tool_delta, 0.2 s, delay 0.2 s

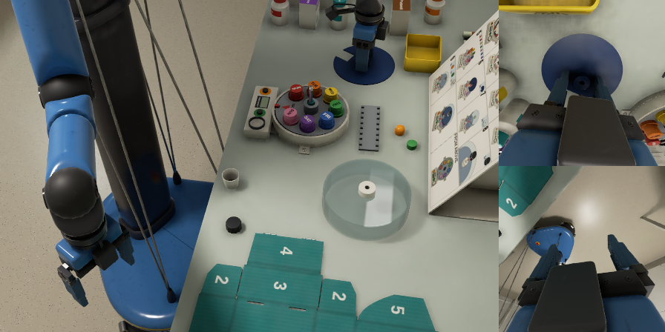R -297 969 624, 0 100 0, -66 0 -75, 94. L 229 1096 1317, 0 100 0, -36 0 -93, 48. Base. Camera 1113, -4 75 66, 100 5 0

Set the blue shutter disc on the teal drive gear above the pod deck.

R500500500 L499500500500500500472 B500500500
